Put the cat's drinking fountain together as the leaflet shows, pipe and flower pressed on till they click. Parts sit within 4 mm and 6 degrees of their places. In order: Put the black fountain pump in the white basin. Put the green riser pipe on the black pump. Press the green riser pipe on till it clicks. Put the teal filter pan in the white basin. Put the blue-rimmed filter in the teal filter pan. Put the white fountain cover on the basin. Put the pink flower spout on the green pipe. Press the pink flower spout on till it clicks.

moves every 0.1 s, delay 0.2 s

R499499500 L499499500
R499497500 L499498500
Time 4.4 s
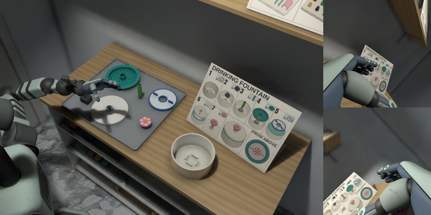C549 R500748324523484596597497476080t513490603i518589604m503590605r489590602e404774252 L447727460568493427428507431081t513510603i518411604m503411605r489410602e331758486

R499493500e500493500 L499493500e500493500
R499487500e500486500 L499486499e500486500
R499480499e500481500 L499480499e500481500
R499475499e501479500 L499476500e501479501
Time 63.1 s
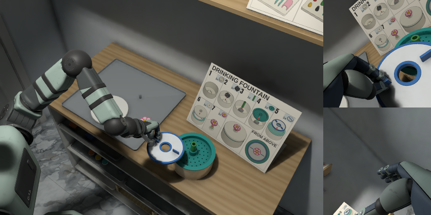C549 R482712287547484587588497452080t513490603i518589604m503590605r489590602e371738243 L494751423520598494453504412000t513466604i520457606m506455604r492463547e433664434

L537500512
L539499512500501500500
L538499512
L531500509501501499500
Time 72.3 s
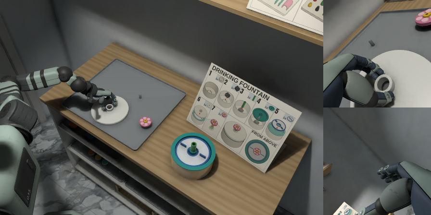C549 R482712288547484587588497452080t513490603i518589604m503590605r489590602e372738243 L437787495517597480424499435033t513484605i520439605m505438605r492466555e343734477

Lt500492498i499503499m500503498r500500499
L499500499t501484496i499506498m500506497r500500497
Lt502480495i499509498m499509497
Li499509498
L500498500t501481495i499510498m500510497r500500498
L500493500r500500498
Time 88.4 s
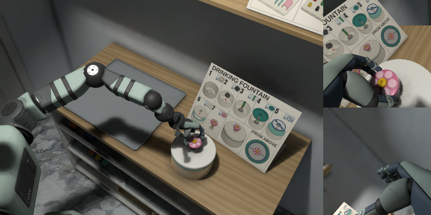C549 R483712287547484587588497452080t513490603i518589604m503590605r489590602e371738243 L531758425516595472414500450049t514492605i520431605m505431605r492464547e440694452

Lt500482498i499509499m500508499
L499499501t500494500i500503500m500503500
Lt500501500i500499500m500499500
hold
L499499500i500499500m500499500
L499498500501500500500t500501500i500499500m500499500
L499495500504500501500t500503500i500497500m500497500
L499492500507500504500t500505500i500495500m500495500r500501502
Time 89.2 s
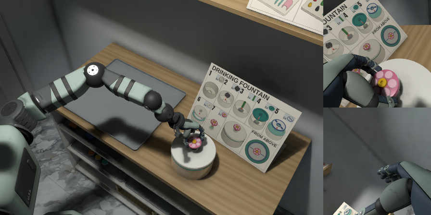C549 R483712287547484587588497452080t513490603i518589604m503590605r489590602e371738243 L531758425516595472414500450053t514495605i520429605m505429605r492464547e440694452

L499489498509500506500t499503500r500501504
L496488496511500506500t499501500r500502505
L487493492511500506500t499499500r500501505
L480498488509500505500r500501504
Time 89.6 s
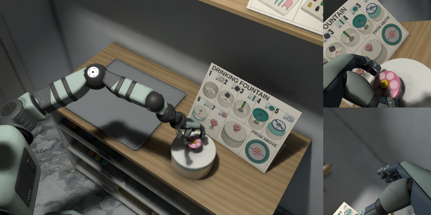C549 R483712288547484587588497452080t513490603i518589604m503590605r489590602e371738243 L531756425511598481414500450061t513498605i520424605m505425606r492465549e443691446

L482502490506500504500r500500503
L488504495504500502500
L494507498502500501500
L497508499
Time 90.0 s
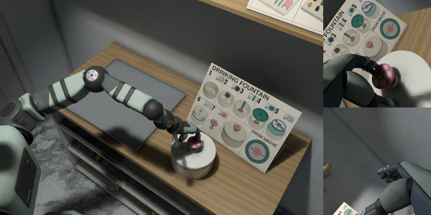C549 R482712287547484587588497452080t513490603i518589604m503590605r489590602e371738243 L524754421503600494414500450061t513498605i520424605m505424605r492467555e444687440

L498510500e503509500
L498514500
L498517501m501501501
L498518501
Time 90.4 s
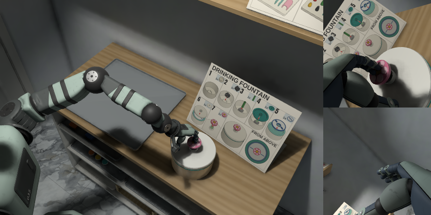C549 R482712287547484587588497452080t513490603i518589604m503590605r489590602e371738243 L523756420504600497414502450062t513498605i520424605m505423604r492466555e444688439

L497519501i499500500m501501502
hold
L498518501498500505500i499501500m501502503
hold
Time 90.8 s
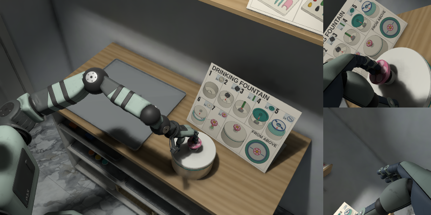C549 R482712287547483587588497452080t513490603i518589604m503590605r489590602e372738243 L523757420506600498414505449062t513498605i521423605m505423603r492466555e444689440

hold
L498512501m502502504
L497507501
L498501500
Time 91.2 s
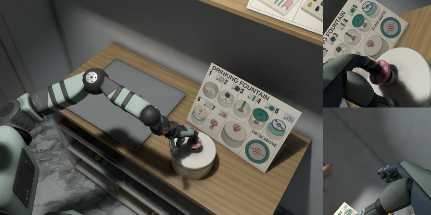C549 R482711287547483587588497452080t513490603i518589604m503590605r489590602e372738243 L523757420507600499414505449062t513498605i520424605m505423604r492466555e445689439

L498495500
L497487501497500502500
L495478503496500499500m499500500
L487475508492500496500m499499498
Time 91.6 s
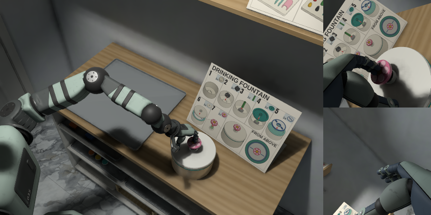C549 R483712288547484587588497452080t513490603i518589604m503590605r489590602e372738243 L523755420503600498414501449061t513498605i520424605m506424607r492466555e444687439

L479479514487500494500m499499498
L477483516485501492500
L477486516485500492500
L478487514486500493500
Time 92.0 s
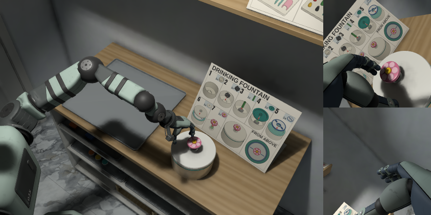C549 R482712287547484587588497452080t513490603i518589604m503590605r489590602e371738243 L518746422508599486414500449061t513498605i520424605m506424606r492466555e437683450

L480488512488500493500e471513536
L484490509490500494500
L488494508493500496500
L494496504
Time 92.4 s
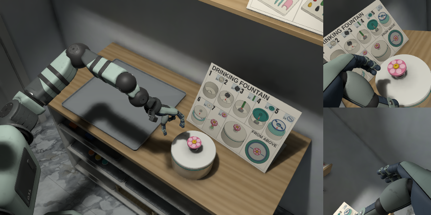C549 R482712288547484587588497452080t513490603i518589604m503590605r489590602e371738243 L509740428520592466414500449061t513498605i520424605m505424605r492466555e423686469

L498499501499500500500
hold
L499500500
hold
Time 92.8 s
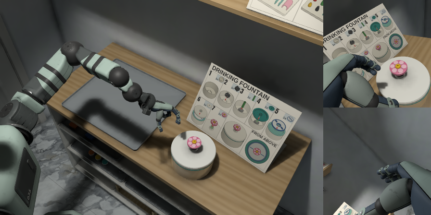C549 R482712288547484587588497452080t513490603i518589604m503590605r489590602e371738243 L506739429523589460414500449061t513498605i520424605m505424605r492466555e418688474

hold
hold
hold
hold
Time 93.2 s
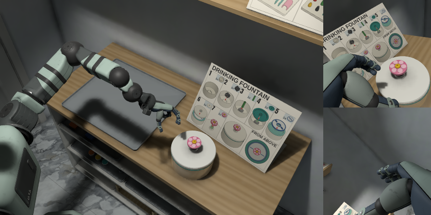C549 R482712288547484587588497452080t513490603i518589604m503590605r489590602e371738243 L506739429523589460414500449061t513498605i520424605m505424605r492466555e418688474

hold
hold
hold
hold
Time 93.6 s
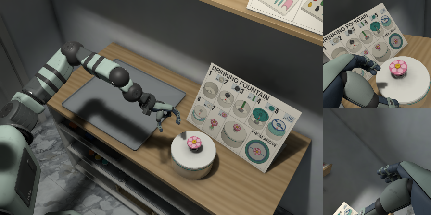C549 R483712288547484587588497452080t513490603i518589604m503590605r489590602e371738243 L506739429523589460414500449061t513498605i520424605m505424605r492466555e418688474

hold
hold
hold
hold
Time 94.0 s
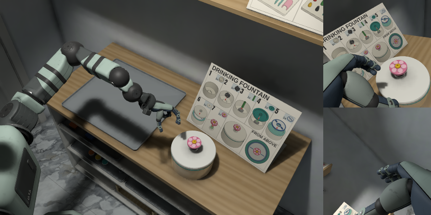C549 R482712288547484587588497452080t513490603i518589604m503590605r489590602e371738243 L506739429523589460414500449061t513498605i520424605m505424605r492466555e418688474

done
